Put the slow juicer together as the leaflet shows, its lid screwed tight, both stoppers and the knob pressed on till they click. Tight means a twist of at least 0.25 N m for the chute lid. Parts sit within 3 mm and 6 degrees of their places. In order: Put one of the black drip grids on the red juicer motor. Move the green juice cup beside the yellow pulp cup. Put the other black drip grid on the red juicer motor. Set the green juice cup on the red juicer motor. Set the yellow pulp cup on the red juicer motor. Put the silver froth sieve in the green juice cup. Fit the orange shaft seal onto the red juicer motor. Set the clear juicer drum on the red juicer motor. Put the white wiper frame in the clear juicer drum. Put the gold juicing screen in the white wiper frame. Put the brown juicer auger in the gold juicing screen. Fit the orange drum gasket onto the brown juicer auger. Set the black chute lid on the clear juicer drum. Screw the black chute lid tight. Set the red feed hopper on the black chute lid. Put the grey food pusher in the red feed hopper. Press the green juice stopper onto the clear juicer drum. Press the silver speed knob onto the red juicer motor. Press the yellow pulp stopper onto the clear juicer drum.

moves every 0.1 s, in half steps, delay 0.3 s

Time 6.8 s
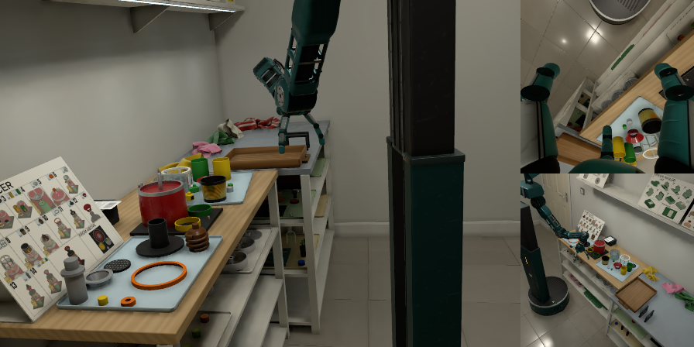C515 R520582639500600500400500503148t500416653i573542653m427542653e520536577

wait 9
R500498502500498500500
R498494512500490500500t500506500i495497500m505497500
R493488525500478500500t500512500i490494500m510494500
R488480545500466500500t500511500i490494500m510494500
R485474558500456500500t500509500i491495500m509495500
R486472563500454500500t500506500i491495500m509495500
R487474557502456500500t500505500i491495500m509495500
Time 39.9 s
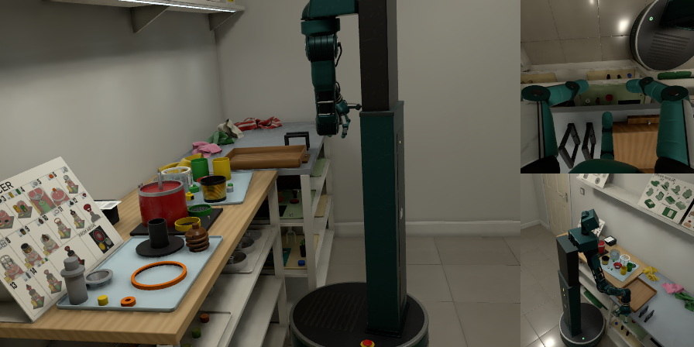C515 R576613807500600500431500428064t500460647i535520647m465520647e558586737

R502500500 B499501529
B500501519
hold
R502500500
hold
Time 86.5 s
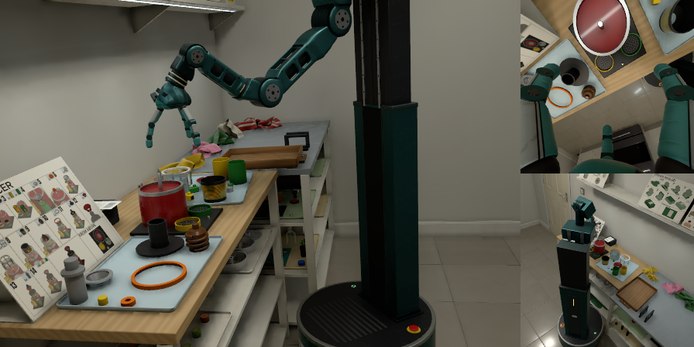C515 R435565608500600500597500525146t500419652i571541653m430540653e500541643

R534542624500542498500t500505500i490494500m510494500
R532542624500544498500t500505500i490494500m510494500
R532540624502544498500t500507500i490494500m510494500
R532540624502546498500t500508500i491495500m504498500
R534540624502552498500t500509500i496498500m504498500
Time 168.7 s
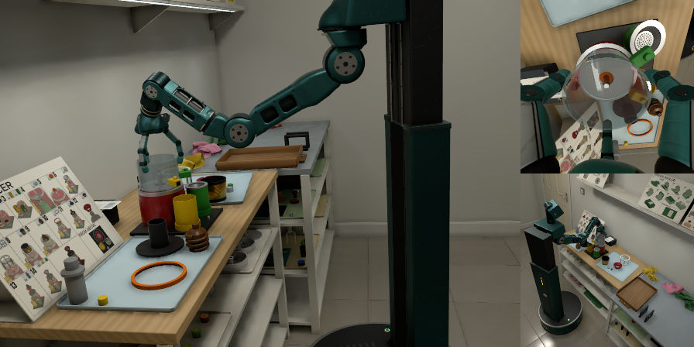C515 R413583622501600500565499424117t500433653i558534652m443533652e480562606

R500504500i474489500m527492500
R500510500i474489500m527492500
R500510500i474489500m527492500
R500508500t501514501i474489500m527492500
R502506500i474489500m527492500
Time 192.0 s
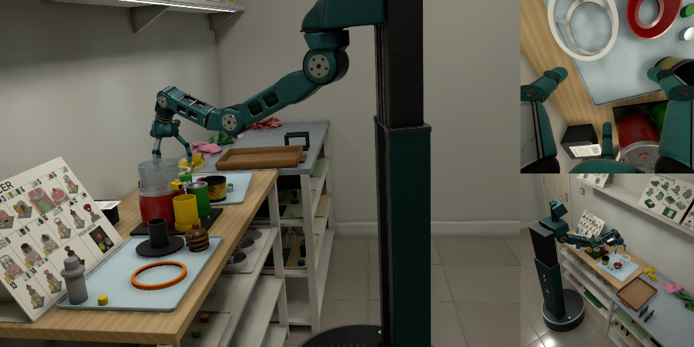C515 R408598690500600501560501420130t500427653i563537652m437537653e476559642

hold
hold
R500500498500500500500
hold
hold
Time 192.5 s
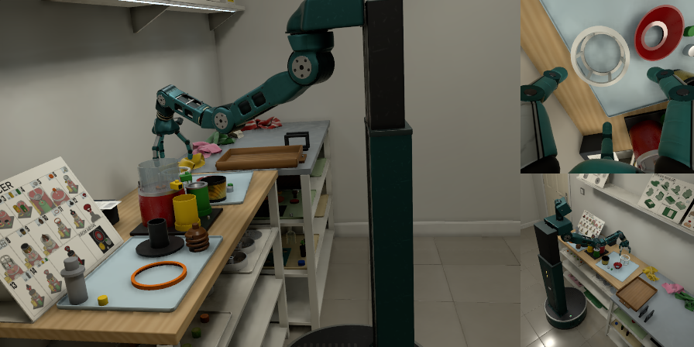C515 R408598701500600501554501416130t500427653i563537652m437537653e470559651

hold
hold
R505498515500498500500i499499500m501499500
R506502536500496500500t500505500i493496501m506496501
R505512548500496500500t500502500i498499500m501499500
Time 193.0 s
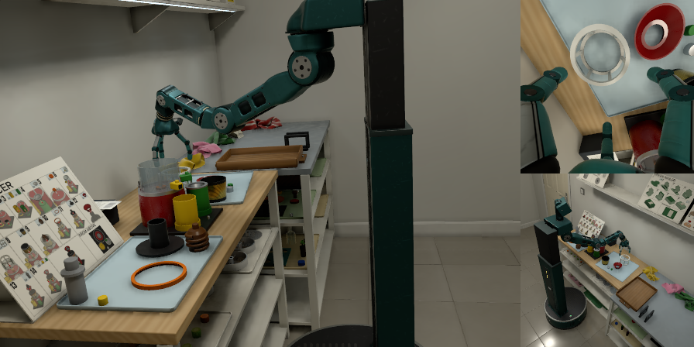C515 R407599701500600500554500416130t500427653i563537652m437537653e470559651

R507524550500496500500t500505501i494497501m506497501
R508532536500500502500t500499500i502501500m498501500
R503530517500504502500
R499520506m497502499
hold
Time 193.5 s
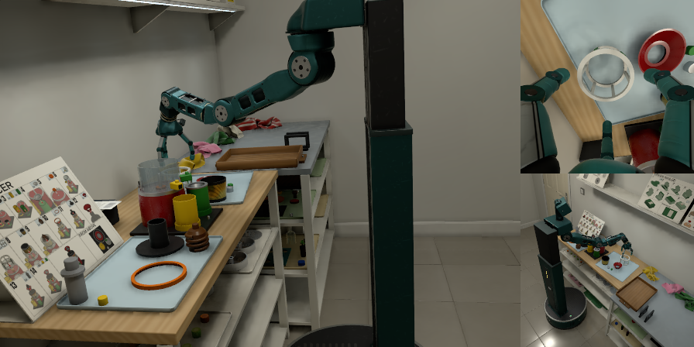C515 R409602711500600500557500418121t500431653i559534653m441534653e470554656

R500500500
hold
hold
R500510500500502500500
R502520500
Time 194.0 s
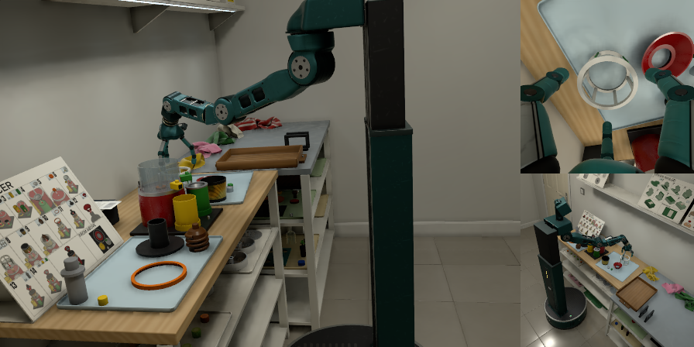C515 R409606712500600500555500417126t500429653i561535653m438536652e471553657

R502524500
R500524500
R500520500
R500514500
R500508500
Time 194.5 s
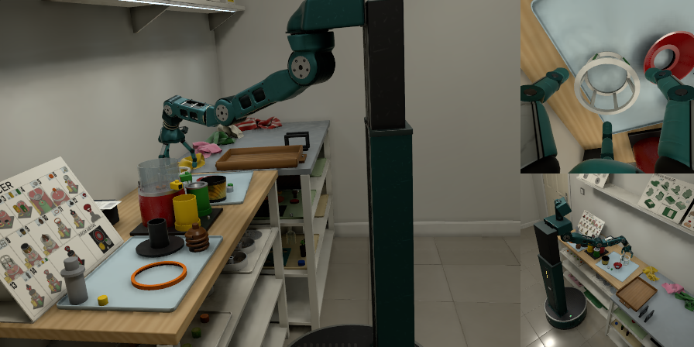C515 R409610712500600500555500416126t500429653i561535653m438536652e471554657

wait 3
Rt500507500i497498500m505497500
hold
Rm505497500
Rt500501500i497498500m505497500
Ri497498500m505497500
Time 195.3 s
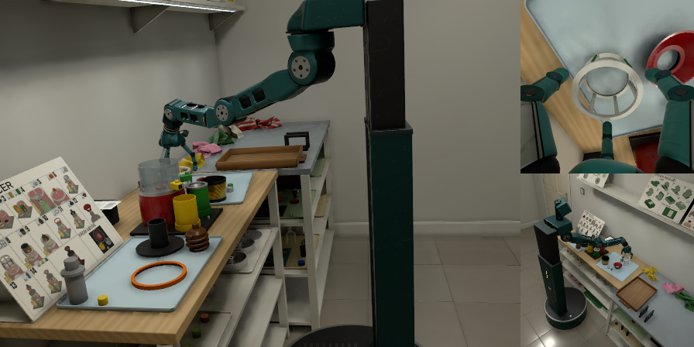C515 R409612712500600500555500416124t500430653i561535653m439535652e471554657

Rt500501500i497498500m505497500
Rt500502500i497498500m505497501
Rt500503500i496498500m505497501
Rt500499500m501500500
Rt500502500m504498500
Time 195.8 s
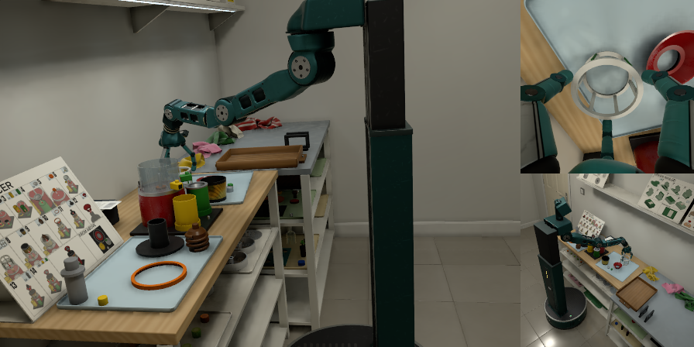C515 R409612712500600500555500416111t500435653i556532653m447531652e471554657

Rt500506500i492496500m509495499
R500498500t500510500i488493500m513492499
R500488498
R500470498m512493500
R498454489
R496442479500502498500
R493428460500504498500
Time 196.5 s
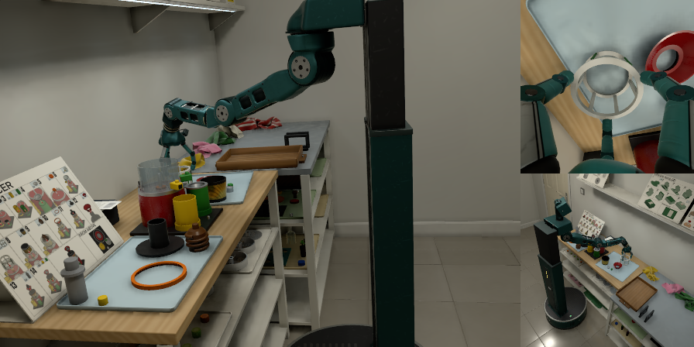C515 R409611712500600500555500416107t500437652i554531652m449529652e471554657

R488410443500504500500
R488402433500504500500
R487398428500506500500
R485396426498506500500
R485396426498504498500
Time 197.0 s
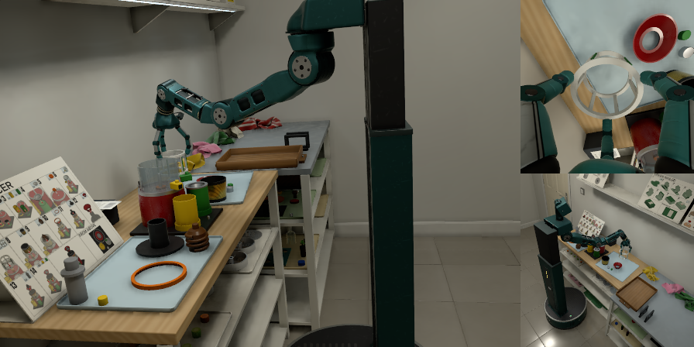C515 R407591702499600501552501415107t500437652i554531652m449529652e469556653

R486400430
R487406437498496498500
R487422449498494500500
R491442462500494500500
R496466477
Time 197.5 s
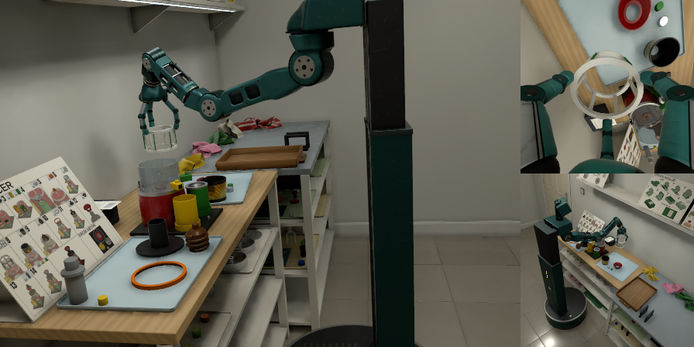C515 R404564683500600501550501413107t500437652i554531652m449529652e461547645

R498486491
R498498500498500500500
hold
hold
Ri490493501m511492500 B500500504
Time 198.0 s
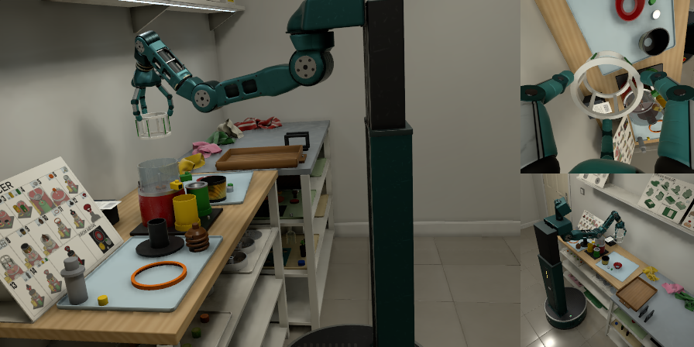C515 R402553676500600501553501415107t500437652i554531652m449529652e457539641

Ri490493501m511492500 B500500516
Ri490493501m511492500 B500500533
R499500496i490493500m511492500 B500500548
R499498494i490493500m511492500 B500500559
R499498494i490493500m511492500 B500500566
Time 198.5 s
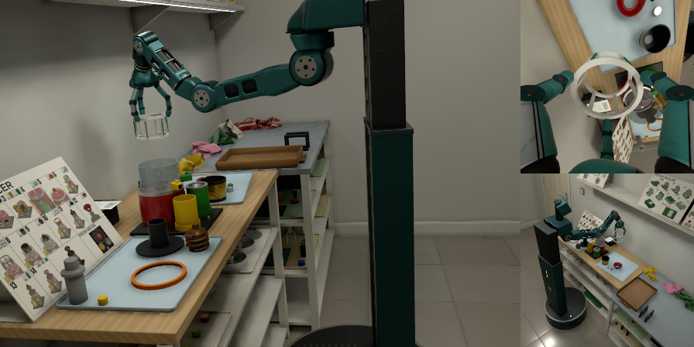C515 R400553672500600500555500417107t500437652i554531653m449529652e456539640

R500498498502498500500i490493500m511492500 B500500567
R500500500i490493500m511492500 B501500563
R502500500500500500500i490493500m511491500 B501500556
Ri490493500m511491500 B501500544
R500500502i490493500m511491500 B500500528
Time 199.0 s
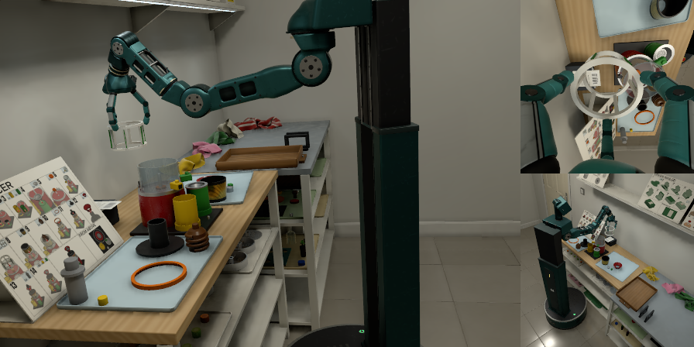C515 R389553634500600500573501432107t500437652i554531653m449530652e451539617

Ri490493500m511491499 B499500512
R501498506i490492500m511491499 B491500501
Ri490492500m511491500 B477500498
Ri490492500m511491500 B462500495
R512492502i490492500m511491500 B452501493
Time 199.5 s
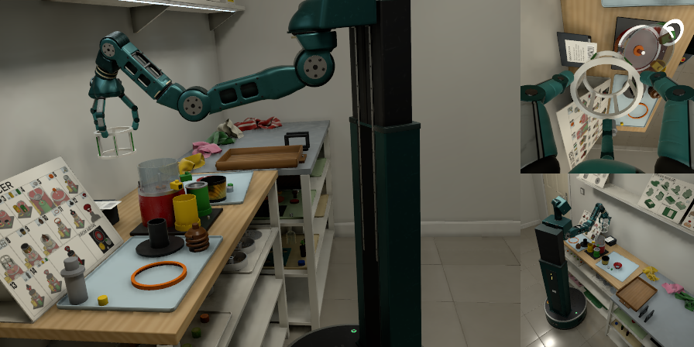C515 R387553614500600501581500441106t500437652i554531653m449529652e451539602

Ri490492500m511491500 B451501493
Ri490492500m511491500 B458501495
Ri490492500m511491500 B473501497
Ri490492500m511491500 B489501498
Ri490492500m511491499
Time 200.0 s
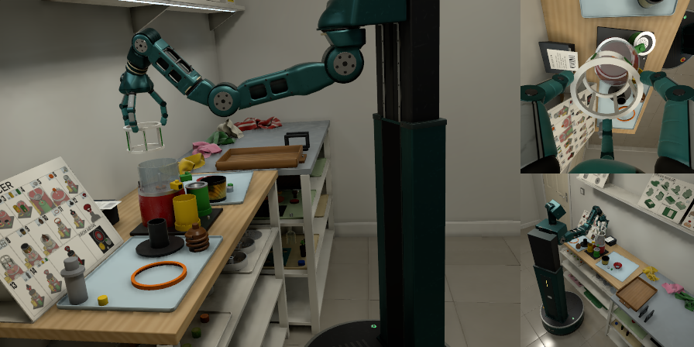C515 R410552620499600500581501441107t500437652i554531653m449529652e470539608

Ri490492500m511491499
Ri490492500m511491499
Ri490492500m510491500
Ri490492500m510491500
Ri490492500m510491500
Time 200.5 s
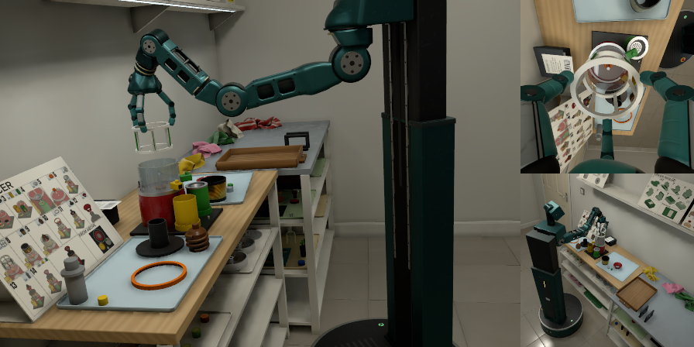C515 R412554622500600500580500440106t500437652i554531653m449529652e477539610

Ri491492500m510490500
Ri491492500m510490500
Rt500509500i491492500m510490500
R506498499i491492500m510490500 B500500500
R516494491500494500500i491492500m510490500
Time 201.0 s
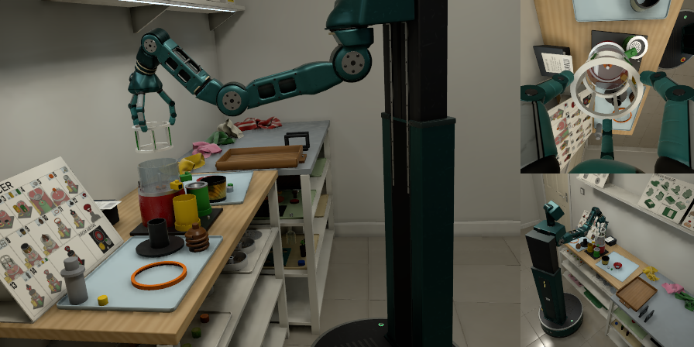C515 R413553622500600500581500441107t500437652i554531653m449529652e477539610

R521498486500492500500i491492500m510490500
R507522493500500500500i491492500m510490500
R491544504500506500500i491492500m510490500
R484548507500506500500i491492500m510490500
R488538508i491492500m510490500
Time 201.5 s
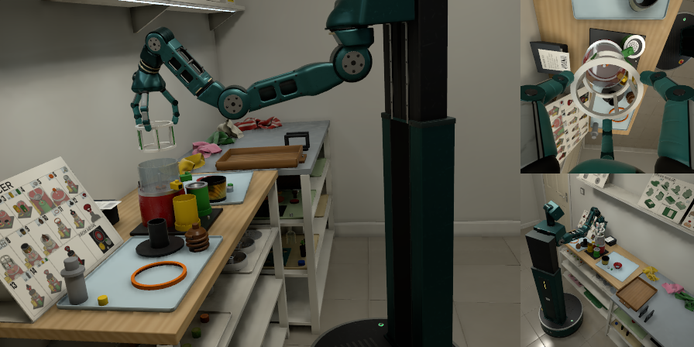C515 R416553620499600500582501443107t500437652i554531653m449530652e477542609

R495520503i491492500m510490500
R500504500i491492500m510490500
R500500500i491492500m510490500
Ri491492500m510490500
Ri491492500m510490500
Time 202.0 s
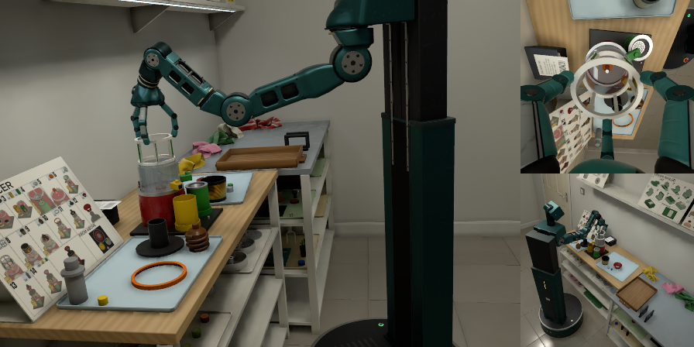C515 R413563622500600500580501440107t500437652i554531653m449530652e479547610

R500502500t500509501i491492500m510490500
R502504500i491492500m510490500
R502504500i491492500m510490499
R502504500t500510500i491492500m510490500
R500504500i491492500m510490500
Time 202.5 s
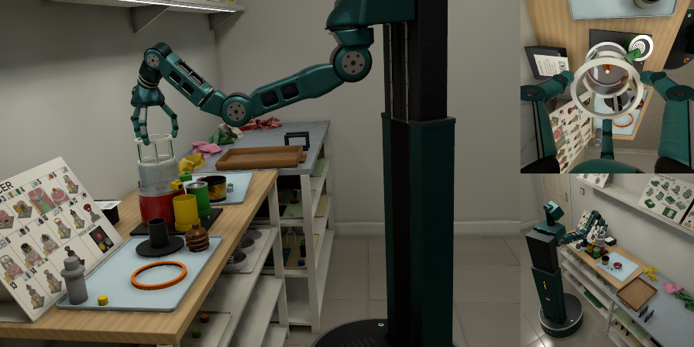C515 R413563622499600500580501440107t500437653i554531653m449530652e479547610

R500506500i491492500m510490500
R500506500i491492500m510490500
R500506500i491492500m510490500
R500506500i491492500m510490500
R500506500i491492500m510490500
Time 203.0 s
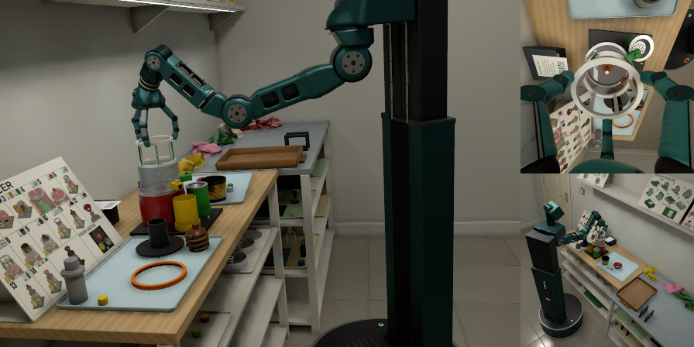C515 R414565622499600500580501440106t500437653i554531653m449530652e479548610

R500506500i491492500m510490500
R500506500i491492500m510490500
Ri491492500m510490500
Ri491492500m510490500
Ri491492500m510490500
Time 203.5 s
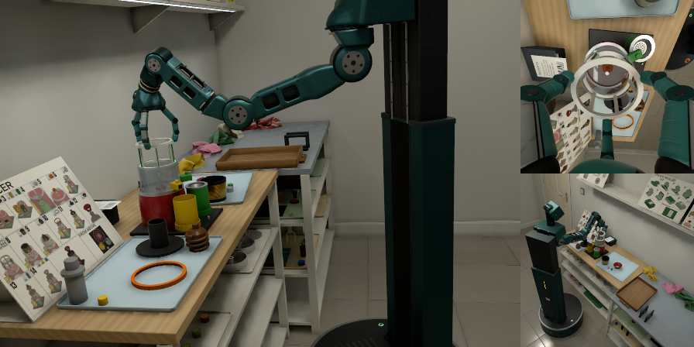C515 R413566622499600500580501440106t500437653i554531653m449530652e480550610

Ri491492500m510490500
R500504500i491492500m510490500
R500516500i491492500m510490500
R502530500i491492500m510490500
R500536500i491492500m510490500
R500536500i491492500m510490500
R500536500i491492500m510490500
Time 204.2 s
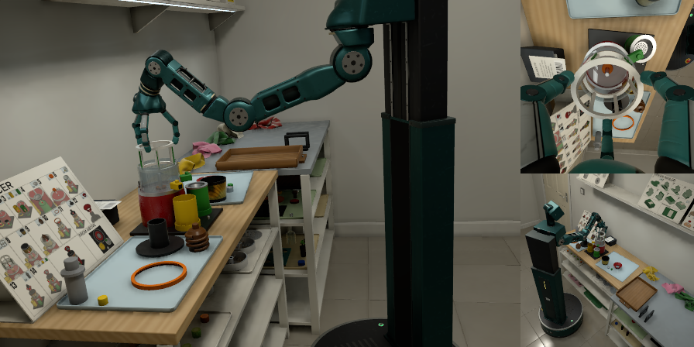C515 R414569622499600500580501440106t500437653i554531653m449530652e480551610

R500536500i491492500m510490500
R500528500i491492500m510490500
R500518500i491492500m510489500
R500508500i491492500m510489500
Ri491492500m510489500
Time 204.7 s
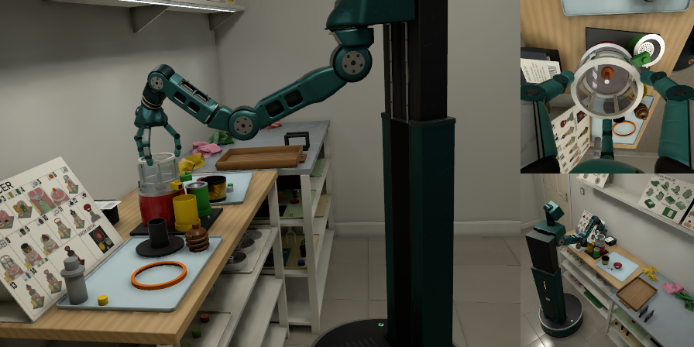C515 R414579622500600500580501440106t500437653i554531653m449530652e483557610

Ri491492500m510489499
Ri491492500m510489499
Rt500507500i494495500m507493500
R500502500t500502500i498498500m502498500
Rt500499500i501500500m499500500
Rt500499500i501501500m499501500
Rt500498500i502501500m498501500
Rt500498500i502501500m498501500
Rt500495500i504503500m494503500
Rt500496500i505503500
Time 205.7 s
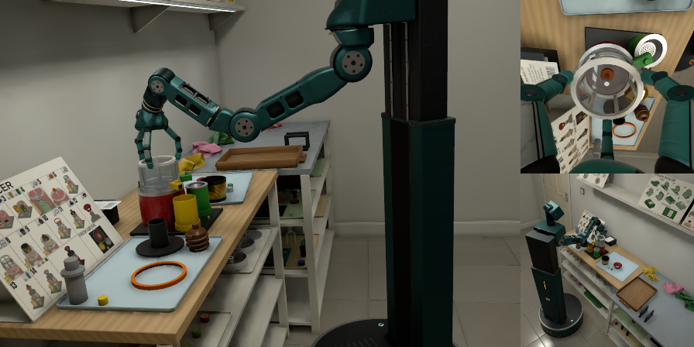C515 R414581622499600500580501440110t500436653i555532652m447530652e484559610

Rt500498500
Rt500501500i500500501
Ri498499500
hold
R500498500
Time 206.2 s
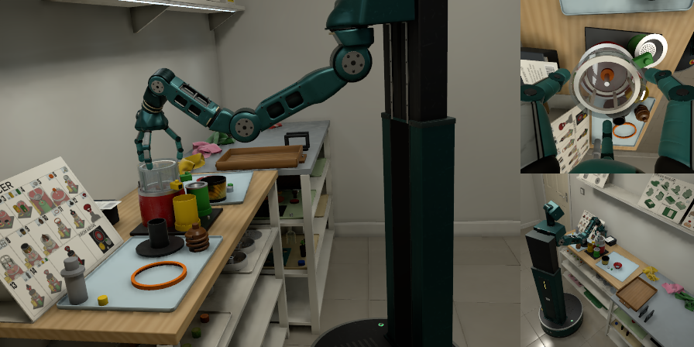C515 R414581622499600500580501440119t500432653i559534653m442534652e484559610

R500496500
R500494500
R500486500
R500478500
R500476500
R500480500
hold
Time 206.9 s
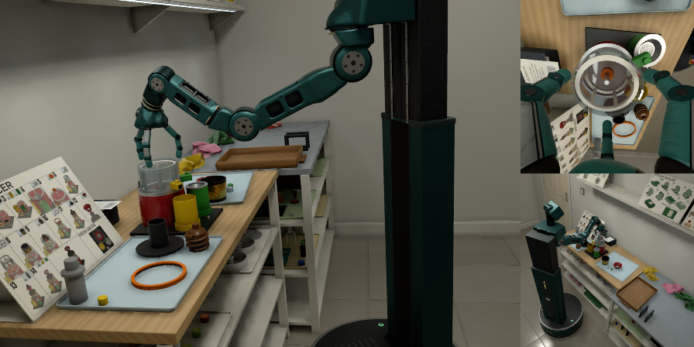C515 R413579622499600500580501440119t500432653i558534652m442534652e483558610

hold
R504500503i499500500m501499500
R514496515t500506500i495497500m505497500
R526494533500502500500t500510500
R545494555t500504500i495497500m505497500
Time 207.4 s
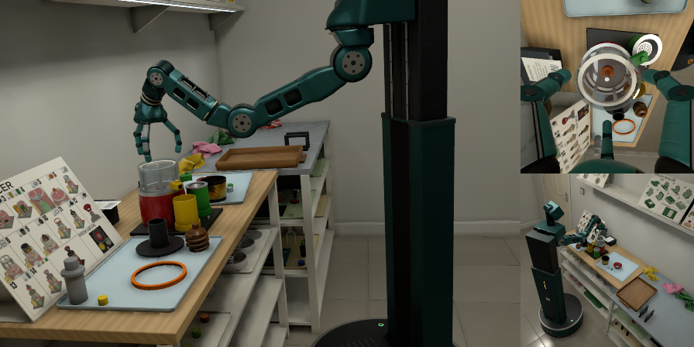C515 R414575622499600500580501440119t500432653i558534652m442534652e482555610

R560498574498502500500t500501500i495497500m505497500
R569506588t500499500
R570518594t500501500
R564540591500500498500t500503499
R557562586500502498500t500501500i497498500m503498500
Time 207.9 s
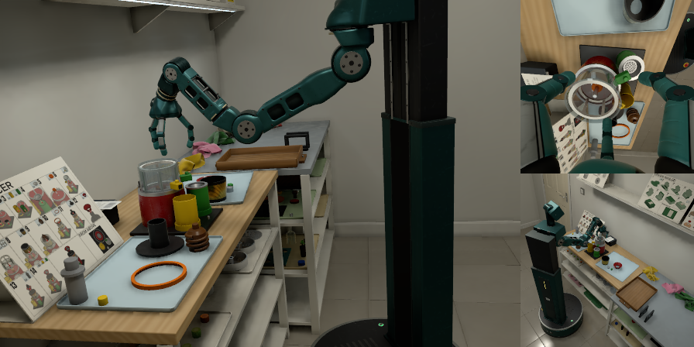C515 R425574636499600500579501439104t500438653i551530652m448530652e486561617

R551576577500508498500t500505500i492496500m508495500
R546584572500514498500t500501500i499499500m501499500
R539582564500516498500t500501500i503502500m498501500
R535574555500516500500
R525558539502514500500m497502500
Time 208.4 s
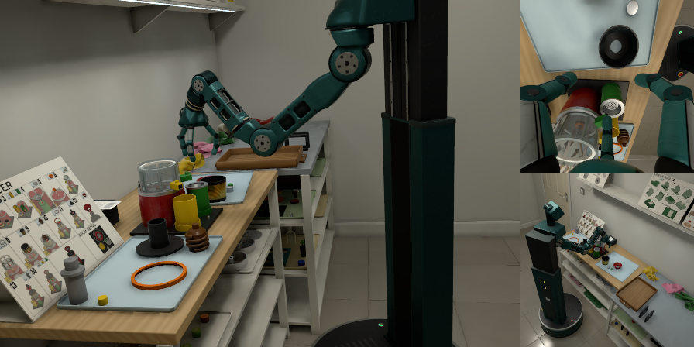C515 R441589659500600500577500436093t500442652i546527652m454527652e498575630

R516542523502510500500
R508522510
hold
hold
hold
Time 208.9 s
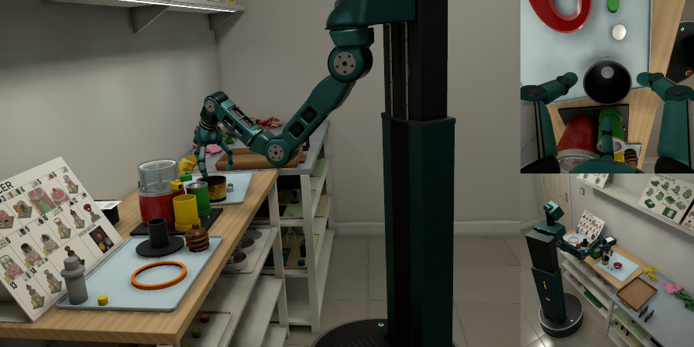C515 R448605670500600500569500427099t500442652i550529652m450529652e509585633

R498510500
R498518500
R500522498500500498500
R500520500
R500518500
R500514500
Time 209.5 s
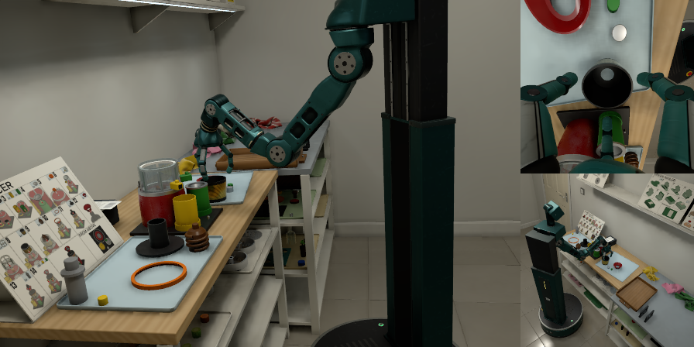C515 R448608670500600500569500427100t500442652i550529652m450529652e510586633

hold
R500502500
hold
hold
Rt500506500i495497500m505497500
